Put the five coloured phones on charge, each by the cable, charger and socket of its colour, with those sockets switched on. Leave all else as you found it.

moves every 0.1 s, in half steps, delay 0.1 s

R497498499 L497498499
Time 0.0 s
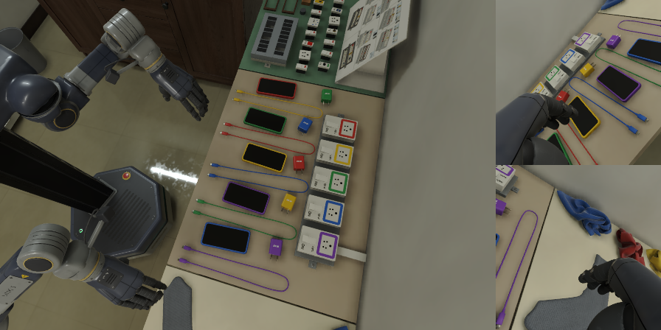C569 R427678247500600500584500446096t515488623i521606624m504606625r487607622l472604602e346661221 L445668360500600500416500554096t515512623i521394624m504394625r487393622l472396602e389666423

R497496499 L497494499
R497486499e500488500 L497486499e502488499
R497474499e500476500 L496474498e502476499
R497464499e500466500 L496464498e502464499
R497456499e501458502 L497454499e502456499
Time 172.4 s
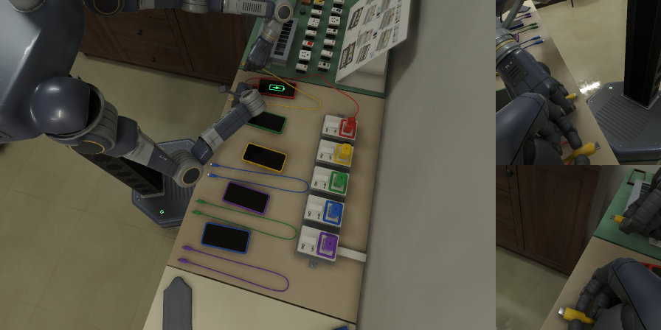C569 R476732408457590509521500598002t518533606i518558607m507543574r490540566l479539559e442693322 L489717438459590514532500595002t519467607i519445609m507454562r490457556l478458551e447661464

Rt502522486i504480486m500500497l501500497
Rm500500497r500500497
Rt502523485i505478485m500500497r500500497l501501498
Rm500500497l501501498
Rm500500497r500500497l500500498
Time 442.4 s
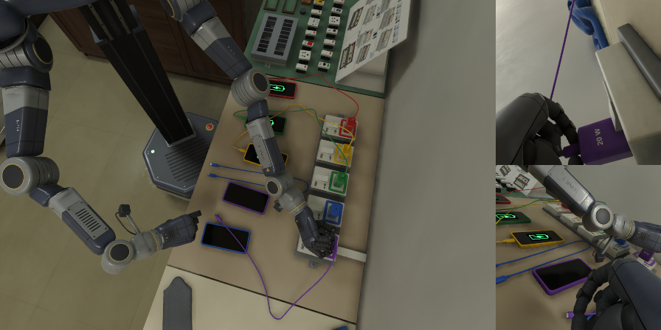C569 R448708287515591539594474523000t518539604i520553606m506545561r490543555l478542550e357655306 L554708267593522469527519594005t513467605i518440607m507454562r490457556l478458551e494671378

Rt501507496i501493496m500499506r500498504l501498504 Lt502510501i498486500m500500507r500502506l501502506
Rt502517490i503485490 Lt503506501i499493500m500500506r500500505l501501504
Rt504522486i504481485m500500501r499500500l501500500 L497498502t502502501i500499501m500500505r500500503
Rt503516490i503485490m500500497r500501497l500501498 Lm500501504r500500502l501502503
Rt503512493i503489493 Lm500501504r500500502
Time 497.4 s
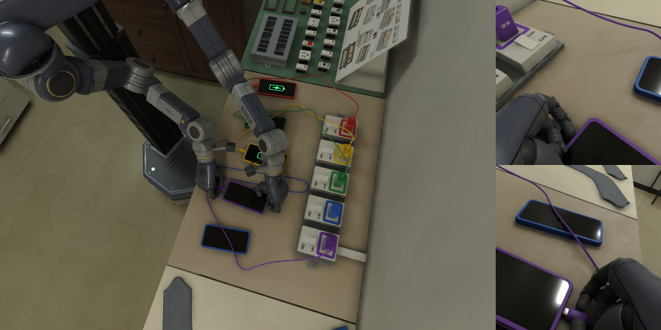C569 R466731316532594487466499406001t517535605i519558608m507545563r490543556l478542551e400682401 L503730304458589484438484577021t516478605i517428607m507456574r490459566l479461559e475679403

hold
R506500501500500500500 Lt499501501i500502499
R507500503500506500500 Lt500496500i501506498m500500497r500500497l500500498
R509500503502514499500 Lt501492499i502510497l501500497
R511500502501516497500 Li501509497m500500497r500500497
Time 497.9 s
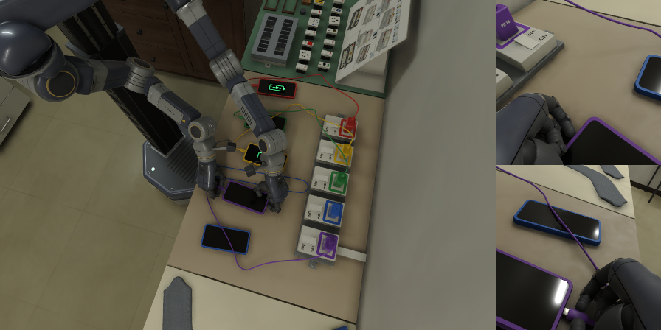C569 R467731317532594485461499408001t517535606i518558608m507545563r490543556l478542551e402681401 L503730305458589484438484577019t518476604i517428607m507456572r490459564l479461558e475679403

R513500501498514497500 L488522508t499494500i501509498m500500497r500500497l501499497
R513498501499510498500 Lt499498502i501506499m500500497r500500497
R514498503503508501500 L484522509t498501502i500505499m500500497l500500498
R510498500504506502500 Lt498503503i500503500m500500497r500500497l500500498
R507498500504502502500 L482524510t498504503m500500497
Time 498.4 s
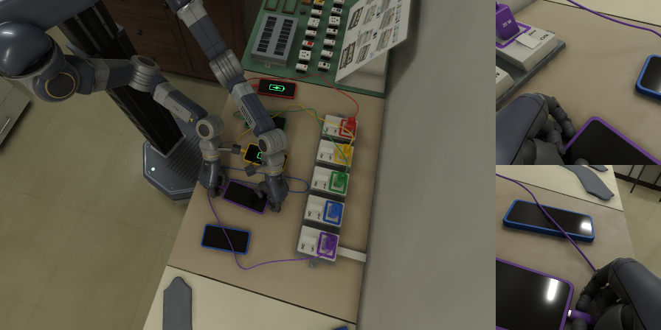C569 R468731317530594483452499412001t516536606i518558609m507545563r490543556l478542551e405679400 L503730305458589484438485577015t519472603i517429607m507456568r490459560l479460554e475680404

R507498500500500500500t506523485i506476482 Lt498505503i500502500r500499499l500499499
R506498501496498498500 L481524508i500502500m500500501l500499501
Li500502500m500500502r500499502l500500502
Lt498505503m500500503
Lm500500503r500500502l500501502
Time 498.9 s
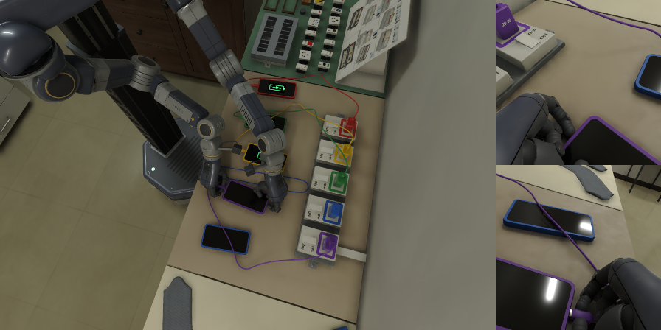C569 R468731317530594482451499413000t515537605i518558609m507545563r490543556l478542551e406679400 L502730305458589484438485577017t519474603i516427607m507456567r490459560l478460554e474680404

Lt498503502i501504499m500500502
Lt498500502i501506499m500500499r500500499l500500499
Lt498499502i501508498m500500497r500500497l501499498
Lt498498502
R503498498 Lm500500497r500499497l501499498
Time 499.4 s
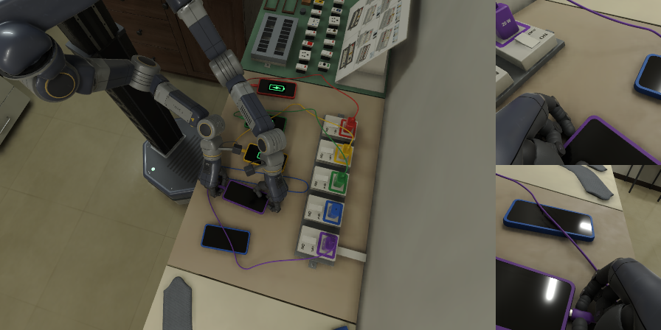C569 R468731317530594482451499413000t515537605i518558609m507545563r490543556l478542551e406679400 L502730305458589484438485577019t519475603i516426607m507456567r490459559l479460554e474680404

R502500499t505517490i504481486 Lm500500497l500499498
Rt502506497i502493496 Lr499499498
R502500499t500499500i500501500
R502500499t499498500i499502500 Lt498499502m500499498r499499499l500500499
Rt500496501i499503500 Li501507498r500499499
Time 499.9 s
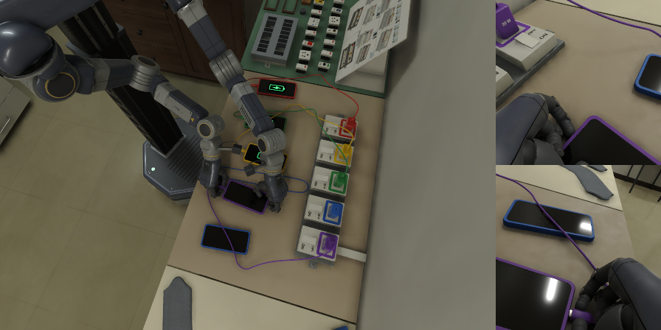C569 R468731317530594482452499412001t515536605i519559609m507545563r490543556l478542551e405679400 L502730305458589484438485577018t519475603i516427607m507456564r490458557l478459552e474680404

R497502499t500495500i499504500
R496502501502498499500t501493501i499507499m500499505r500498504l501498503
R490502502501494497500t502496501i499507499m500499506l501497504 Lt498499502i501506499
R485502503499492496500t502497501i499506499m500501507r500498507l500499503
R483504504497492495500t502499501m500500506r500499505l500499505 Lt498500502
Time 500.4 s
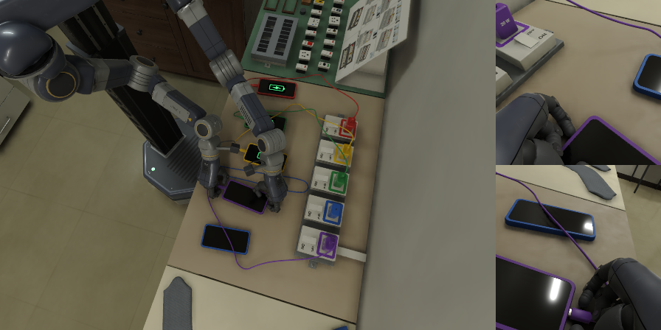C569 R467731317532593483455500411011t517529606i517566608m507544567r490541559l478540554e404680401 L502730305458589484438484577019t519475603i517427607m507455563r490457556l478459551e474680404

R485504506497492495500t501503501i501496500m500500506r500499506l501499506
R485504506499492496500t499504500 Li501505499m500500501
R487504502499492496500t499504500 Lr500500501l500500501
R491504501i500495500 L490522507t498501502m500500502r500501501
Lr500501502
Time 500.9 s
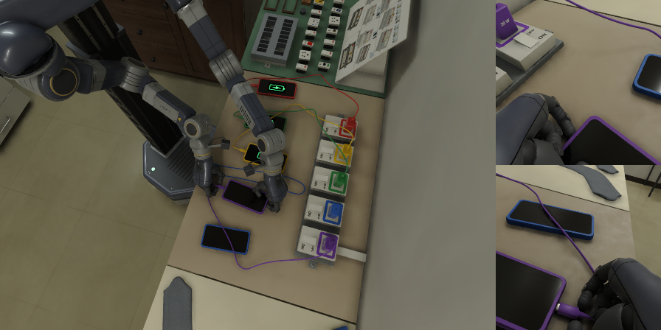C569 R464732319538591484461500408006t519532606i518563607m507544574r490540566l479539560e395682402 L502730305458589484438485577019t519475603i517427607m507455563r490457557l478459552e474680404

Ri500496500 L492522506i500504499m500501502l501501501
Rt498502500i500496500 L492520506l501501501
Ri501496500 L495520506m500500502r500500501
Rt499503500i500501500 Lm500500501l500500501
Rt499503500 L496518505m500500501
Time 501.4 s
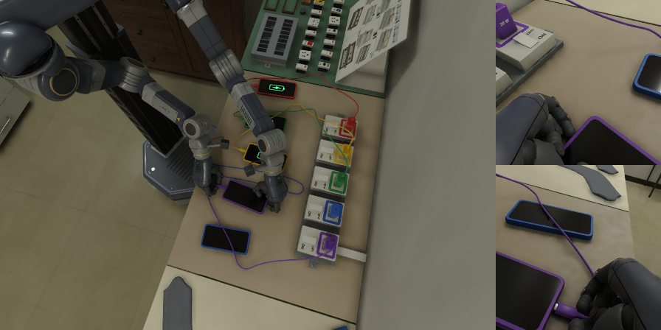C569 R464732319538591484461500408001t518535606i519558607m507544574r490540566l479539560e394683402 L502730305458589484438484577019t519476603i517428607m507456566r490458559l478460553e475680404

Rt499503500 Lr500500501
Rt499503501 L496518505m500500501l501500501
Lt497501503i500502500r500501501
Rt500503501 L496518505m500500502r500501501l501500501
Rt500501499i501497499l500500499 Lt497502503i500501500r500501502l500501502
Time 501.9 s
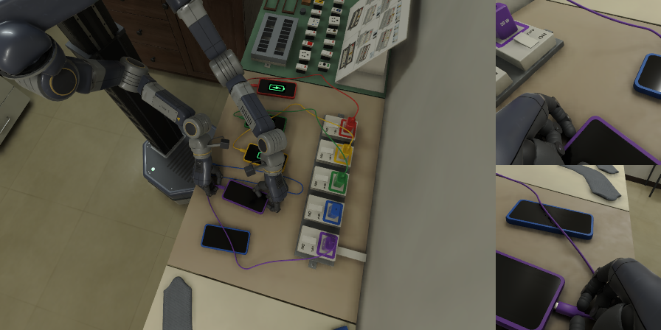C569 R464731319538591484461500408000t518538606i518560607m507544574r490540566l479539560e394683402 L502730305458589484438484577019t520476604i517428607m507456568r490459560l479460554e475680404

Rt501510493i502488494m500500497r500501498l500500498 L496518505m500500502
Rt502518486i504480487r500500497l501500497 Lm500500502r500500502
Rt503522484i505479485m500500497 Lt497501502l500500501
Rm500500497r500500497l501501497 Lm500500502r500500502
Ri505479485m500500497r500500497 Ll501500501
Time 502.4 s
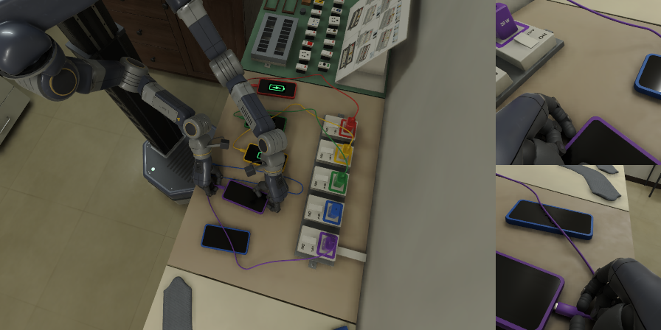C569 R464732319538591484461500408000t518538606i518559607m507544571r490540563l479539557e394683402 L503730305458589485438484577019t520477604i517429607m507456570r490459562l478460556e475680403

R500504500500502500500t503523484i505478485m500500497l500500498 Li500501500
R498504501500506500500m500500497r500500497l500500498 Lm500500501
R499504503502510499500 Ll500500501
R499504503502510499500t503523483i505477484m500500497r500501497l500501498
R502504503502508499500
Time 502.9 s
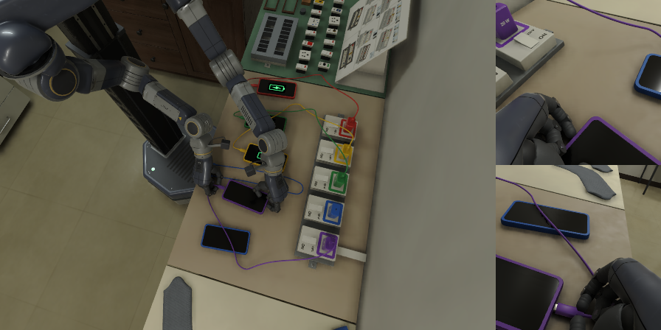C569 R464731319537591482456500410000t518538606i518559608m507544566r490540559l479540553e396682402 L503730305458589485438484577019t520477604i517429607m507456572r490459564l479461558e475680404

R506504501m500500497r500501498l500501498
R510504500
R514504500499500498500 L492518506
R516504499500500500500t504523483m500501499r499501499l500501499 L490520507
R516502499503500501500 L487520506
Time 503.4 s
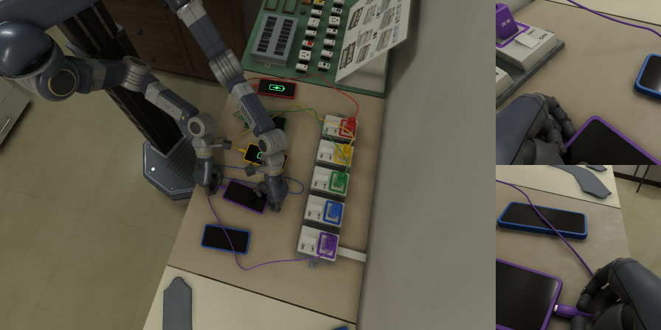C569 R465731319537591480454500411000t517538606i518559608m507544563r490541557l479541552e397682402 L503730305458589484438485577019t519475604i517428608m507456572r490459564l479461558e475680404

L486522507t498502502i501504499
R513502501503500501500r500502499 L483522507t498500502i501507499m500500498r500500498l500500498
R512502499502500499500 L481524508t498497502i501509498m500500497r500500497
R512502499501498497500 Lt499495501i502512497m500500497l501499498
L481524508m500500497r500500497l501499498
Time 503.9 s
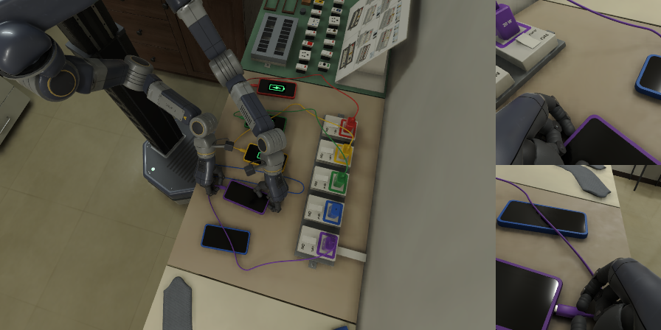C569 R465731319535592481453500412000t517538606i518559608m507545563r490543556l478542551e399681402 L503730305458589483438485577018t519474604i516425608m507456570r490459562l478461556e474680404

Lt499496501m500500497r500500497l501499498
Li502512497m500500497l500500498
Lt499498501i502511497m500500497r500499497l500500498
Lt498499501m500500497l500500498
Ll500499498
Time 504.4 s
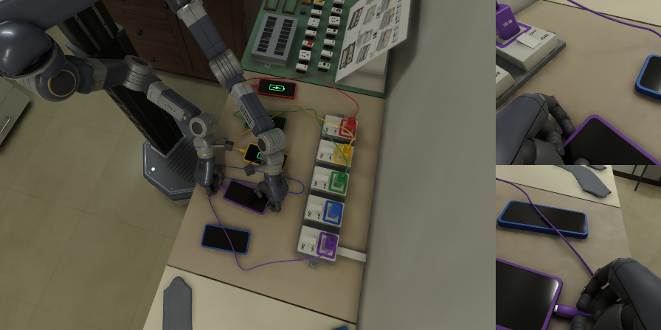C569 R465731319536591481453500412000t517538606i518559608m507545563r490543556l478542551e399681402 L503730305458589483437485577017t519472603i516425608m507456565r490459558l479460553e474680404

Lt498501502i501509498m500499498r499499499
R513502501501502497500 Lr499499499l500499499
R513502501502506499500 Lt498502502i501508498
R512502504503508501500 Lm500500501
R512502506502510499500 Li501507499r500500501l500500501
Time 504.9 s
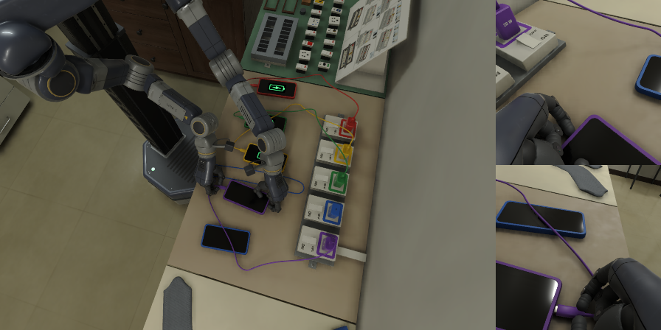C569 R465731319534592480449501414000t516538606i518560608m507545563r490543556l478542551e401680402 L503730305458589483437485577017t519472603i516426608m507455563r490458556l478458551e474680404

R513500505502508499500 Lt498503503m500501502
R516500501502506499500 Lr500500502l501501501
R517500500499500498500 L481524508m500500502l501501501
R519500499
hold
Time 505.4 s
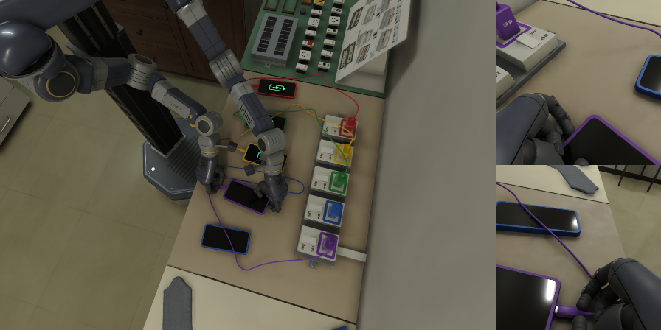C569 R466731319533592478444500417000t516539606i518560609m507545563r490543556l478542551e403679402 L503730305458589483437485577017t519472603i516425608m507456565r490458558l478459553e474680404

R516500499502500499500 L480526509r500501501l500500501
R516500499504500499500
R516498499504500499500 L479526508
R516500499502498499500 Lt498502502i501509498m500500499r500499499l501500499
R516500499498496497500 Lt498501502i501510498m500500498r500499498
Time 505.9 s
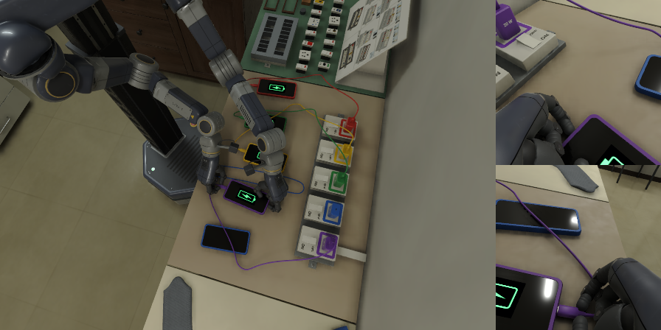C569 R466731319532592479443501418000t515539606i518560609m507545563r490543556l478542551e405678402 L503730305459589483437485577017t519472603i516424608m507455566r490459559l478459554e474681404

L479526508t499500502i502511498l500499498
Li502512497m500500498r500499498
Lt499499501
Ll500500499
Lr500500499
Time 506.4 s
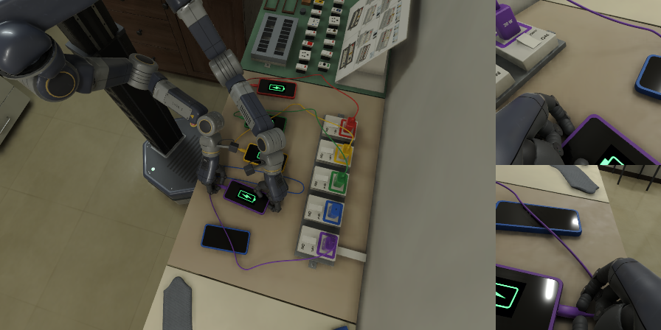C569 R467731319533592478443501418000t515539606i518560609m507545563r490543556l478542551e404679402 L503730305459589483437485576017t519472603i516424608m507455563r490457557l478458552e474681404

Li502513497
hold
R513500498 Lt499498501
R512500499 L481526508
R509500499 L485524506
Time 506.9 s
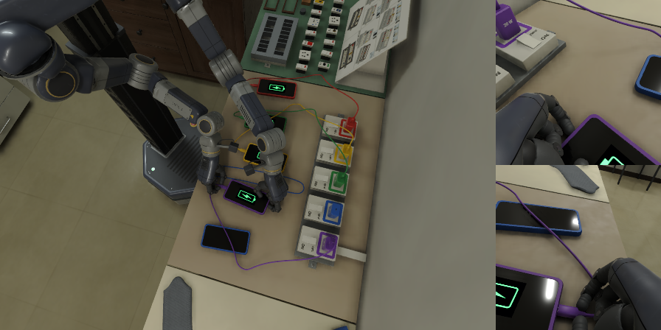C569 R467731319533592478443501417000t515539606i518560609m507545563r490543556l478542551e404679402 L503730305459589483437485577017t519472603i516424608m507455563r490457556l478459551e474681404

R506500501 L487522506
R503500501 L489522505
R501498502 L492520506t498499501i501510497
R500498500 Lt498500502i501508498
R498498501 L492518506t498502502i501506498
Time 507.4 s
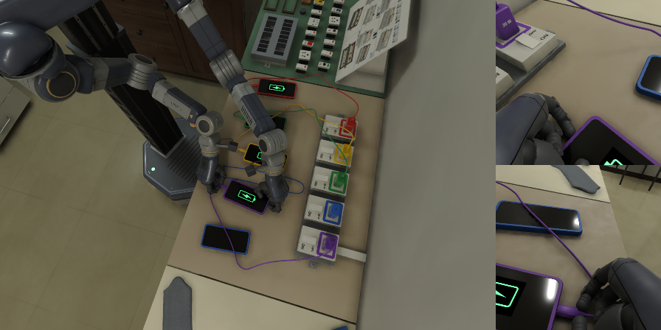C569 R466731319533592479444501417000t516539606i518559609m507545563r490543556l478542551e403679402 L503730304458589484438485577016t519473603i517428608m507455563r490457556l478459551e475680404

Li501505499m500500501r500500501l501500501
Lt497503502i500503499m500500502r500501502l501500502
Lt497503503m500501503r500501503l501501503
Li500502500m500501504r500501503l501501503
Lt497503503m500501504r500501503l500501503
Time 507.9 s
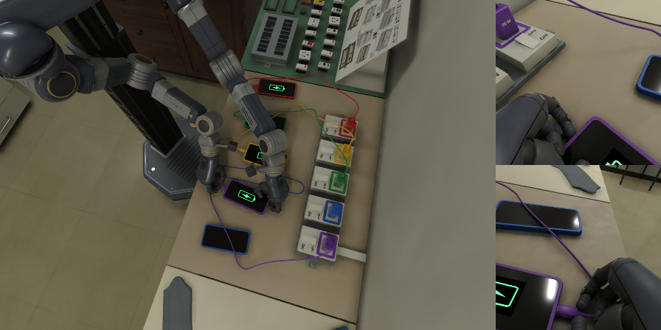C569 R466731320534592479444501417000t516539606i518559609m507545563r490543556l478542551e403679402 L503730304458589484438484577017t520474603i517429607m507456566r490458558l479459553e475679403

R499500498 Lm500500504r500501503
Rt504519487i504481487 Lt497504503i500501500r500501503l500501502
Rt501507496i501493496 Lm500500502
Rt500499500i500501500 Lm500500502r500500502l501500502
Rt500498500i500502500
